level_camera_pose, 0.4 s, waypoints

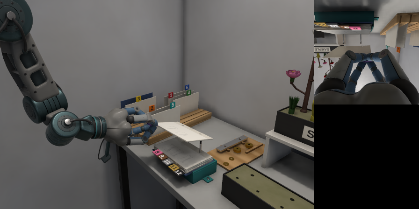R -27 332 671, 80 25 54, -25 -69 68, 2, tips 0 -8 156, 10 0 154, 0 13 155, -14 0 155. Base. Camera 471, -1 37 93, 100 2 0
R493583418580525554475431568002t500500500i500500500m500500500r500500500 B500500500

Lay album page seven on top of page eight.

R494585417581527553478430568000t501522485i475500482m503481488r525487482
